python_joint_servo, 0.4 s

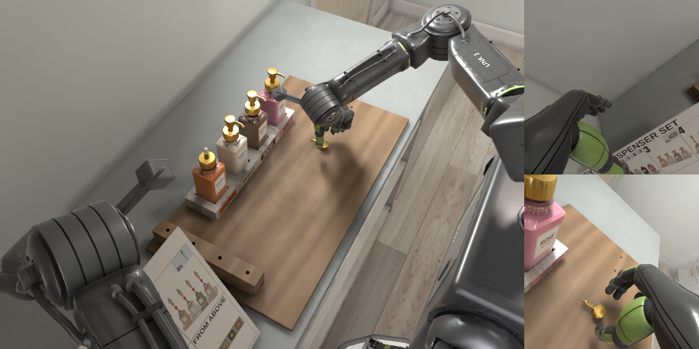R joints 92 49 -108 109 66 -105 147, 440 -317 60, -1 0 -100, 5 -100 0, 45, tips 15 16 125, 24 77 125, 6 77 125, -10 40 66, -21 39 60. L joints -12 125 36 94 112 -70 25, 466 355 411, 0 0 -100, -100 0 0, 96, tips 15 12 123, 21 -106 124, 4 -106 125, -13 -107 122, -28 -104 102. Torso joints 440. Base. Camera 158 455 920, 32 -54 -78, -86 -51 -1
right.servo_j([1.601, 0.859, -1.884, 1.899, 1.153, -1.841, 2.571])
right.gripper.move(0.045)
right.move_thumb(0.015, 0.016, 0.125)
right.move_index(0.024, 0.077, 0.125)
right.move_middle(0.006, 0.077, 0.125)
right.move_ring(-0.010, 0.040, 0.066)
right.move_little(-0.021, 0.039, 0.060)
left.servo_j([-0.217, 2.188, 0.626, 1.648, 1.953, -1.230, 0.441])
left.gripper.move(0.096)
left.move_thumb(0.015, 0.012, 0.123)
left.move_index(0.021, -0.106, 0.124)
left.move_middle(0.004, -0.106, 0.125)
left.move_ring(-0.013, -0.107, 0.122)
left.move_little(-0.028, -0.104, 0.102)
torso.move(0.440)
base.move(0.000, 0.000, 0.000)

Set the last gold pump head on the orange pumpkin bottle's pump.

right.servo_j([1.561, 0.852, -1.895, 1.872, 1.119, -1.806, 2.572])
right.gripper.move(0.040)
right.move_thumb(0.015, 0.021, 0.124)
right.move_index(0.023, 0.075, 0.125)
right.move_middle(0.006, 0.075, 0.125)
right.move_little(-0.021, 0.040, 0.059)
left.servo_j([-0.218, 2.188, 0.626, 1.647, 1.954, -1.229, 0.441])
